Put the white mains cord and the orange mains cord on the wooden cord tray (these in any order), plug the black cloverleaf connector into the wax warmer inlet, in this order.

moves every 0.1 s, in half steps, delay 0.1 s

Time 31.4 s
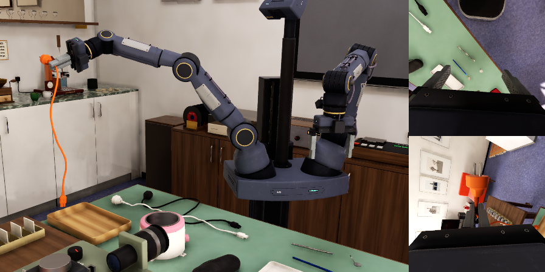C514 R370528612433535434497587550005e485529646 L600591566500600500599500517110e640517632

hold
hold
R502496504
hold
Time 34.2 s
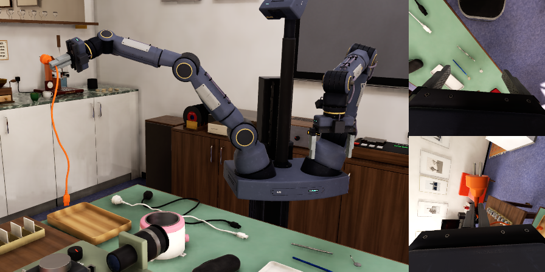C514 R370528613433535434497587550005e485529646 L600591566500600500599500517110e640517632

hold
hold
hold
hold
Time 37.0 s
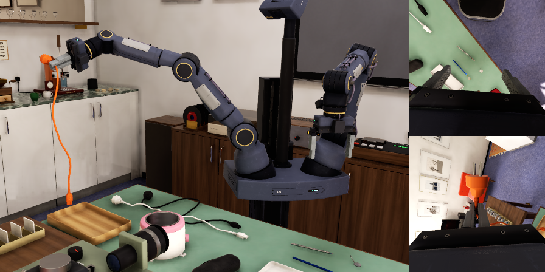C514 R370528613433535434497587550005e485529646 L600591566500600500599500517110e640517632

hold
hold
hold
hold
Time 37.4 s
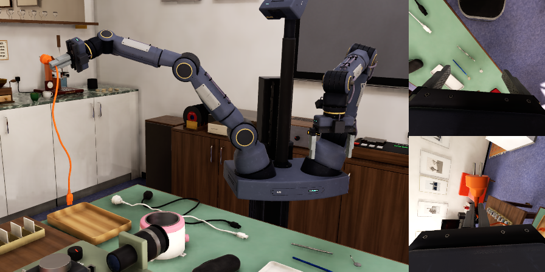C514 R370528613433535434497587550005e485529646 L600591566500600500599500517110e640517632

hold
hold
hold
hold
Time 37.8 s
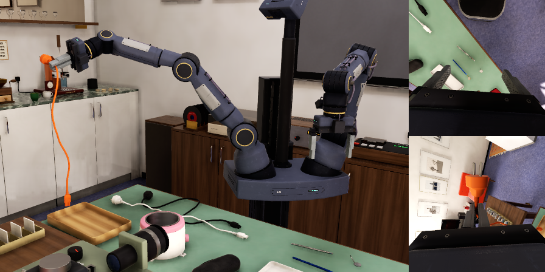C514 R370528613433535434497587550005e485529646 L600591566500600500599500517110e640517632

hold
hold
hold
hold
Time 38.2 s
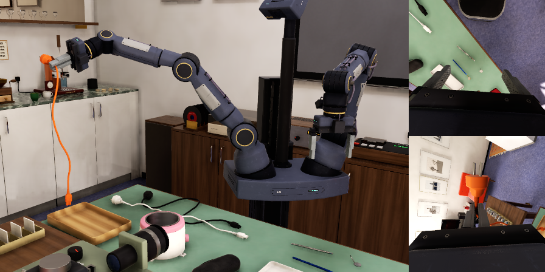C514 R370528613433535434497587550005e485529646 L600591566500600500599500517110e640517632

hold
hold
hold
hold
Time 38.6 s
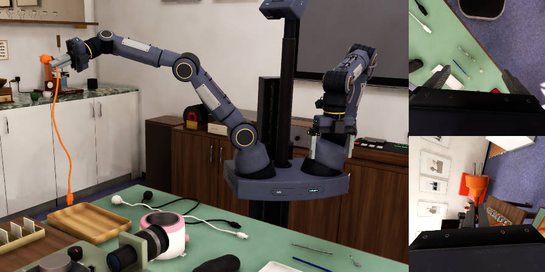C514 R370528613433535434497587550005e485529646 L600591566500600500599500517110e640517632

hold
hold
hold
hold
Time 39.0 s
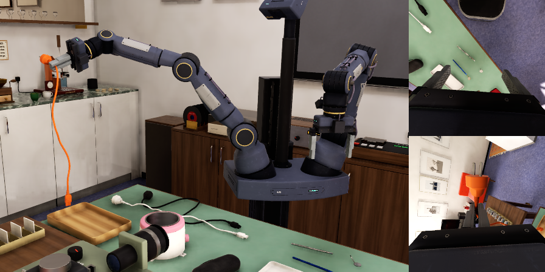C514 R370528613433535434497587550005e485529646 L600591566500600500599500517110e640517632

hold
hold
hold
hold
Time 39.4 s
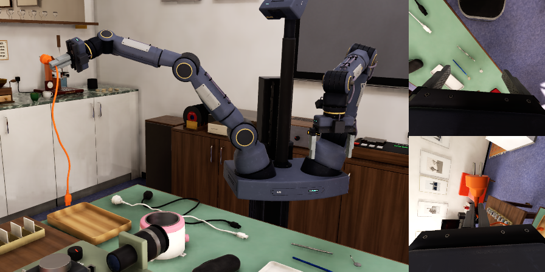C514 R370528613433535434497587550005e485529646 L600591566500600500599500517110e640517632

hold
hold
hold
hold
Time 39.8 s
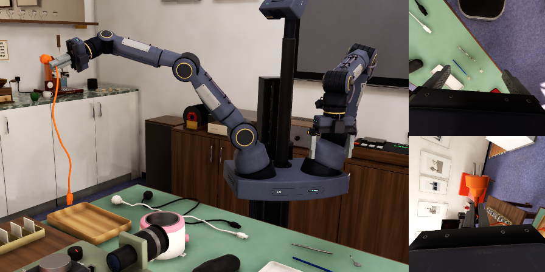C514 R370528613433535434497587550005e485529646 L600591566500600500599500517110e640517632

hold
hold
hold
hold
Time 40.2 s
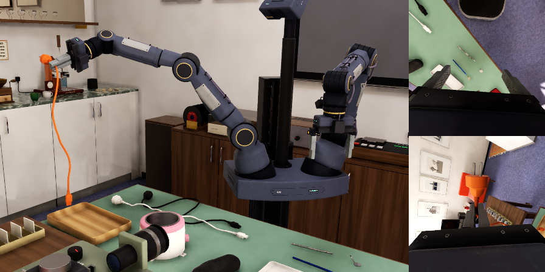C514 R370528613433535434497587550005e485529646 L600591566500600500599500517110e640517632

hold
hold
hold
hold
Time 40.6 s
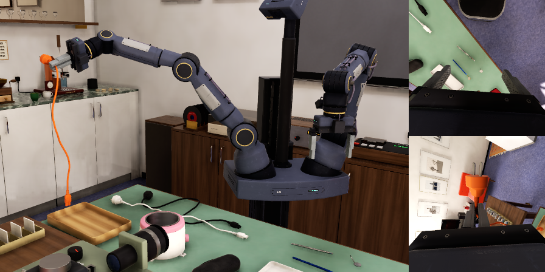C514 R370528613433535434497587550005e485529646 L600591566500600500599500517110e640517632

hold
hold
hold
hold
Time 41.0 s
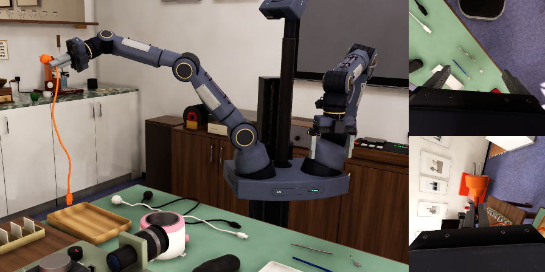C514 R370528613433535434497587550005e485529646 L600591566500600500599500517110e640517632

hold
hold
hold
hold
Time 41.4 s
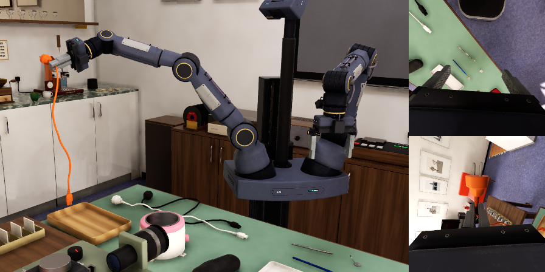C514 R370528613433535434497587550005e485529646 L600591566500600500599500517110e640517632

hold
hold
hold
hold
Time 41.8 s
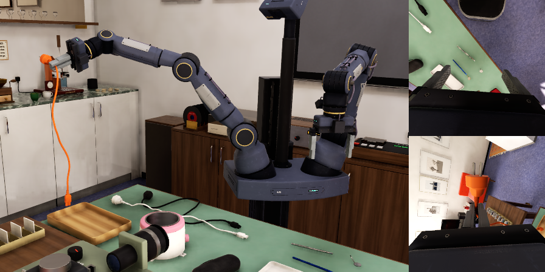C514 R370528613433535434497587550005e485529646 L600591566500600500599500517110e640517632

hold
hold
hold
hold
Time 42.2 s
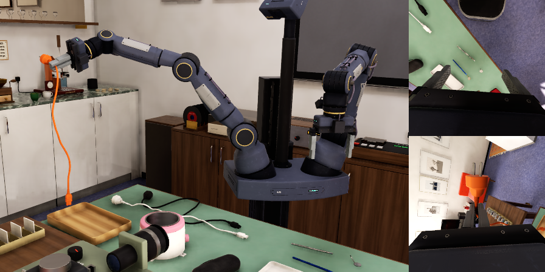C514 R370528613433535434497587550005e485529646 L600591566500600500599500517110e640517632

hold
hold
hold
hold
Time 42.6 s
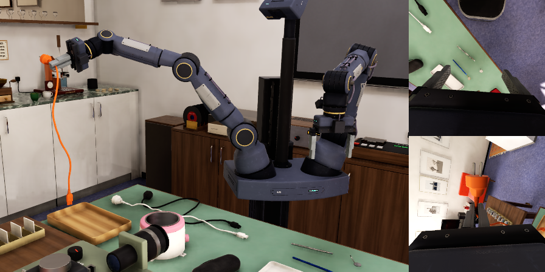C514 R370528613433535434497587550005e485529646 L600591566500600500599500517110e640517632

hold
hold
hold
hold
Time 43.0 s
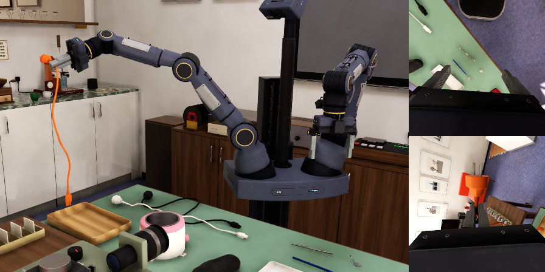C514 R370528613433535434497587550005e485529646 L600591566500600500599500517110e640517632

hold
hold
hold
hold
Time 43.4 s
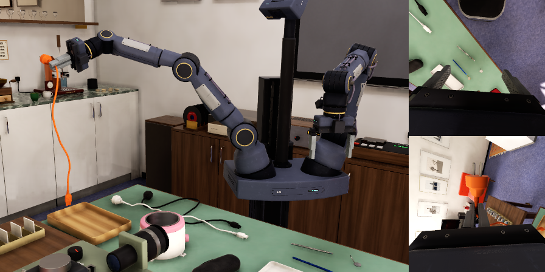C514 R370528613433535434497587550005e485529646 L600591566500600500599500517110e640517632

hold
hold
hold
R499502507499498501500
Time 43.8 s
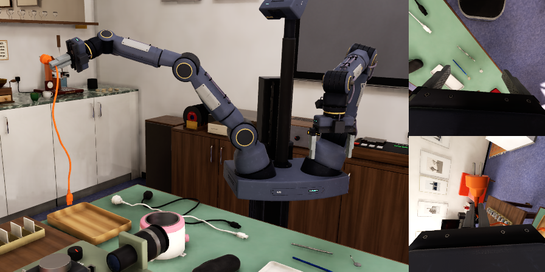C514 R370528613433535434497587550005e485529646 L600591566500600500599500517110e640517632

R495506509497498503500
R491510510495498503500
R491510510495498503500e490508518
R489516512496498502500e489508533
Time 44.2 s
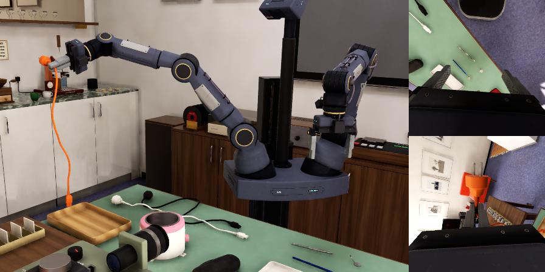C514 R368530614434532433494588548005e483530649 L600591566500600500599500517110e640517632

R491512513496498502500e491506546
R492506512497498503500e492508551
R492506512496498504500e490512553
R492508512493498505500e487518550
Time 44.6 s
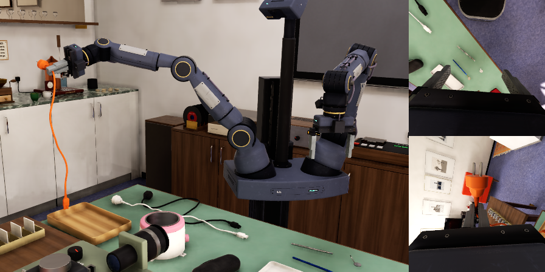C514 R365533616434530431492589546005e481532659 L600591566500600500599500517110e640517632

R491510510493496505500e483524546
R489510512e481528542
R488514513496498504500e481528537
R488524513499500501500e485526526
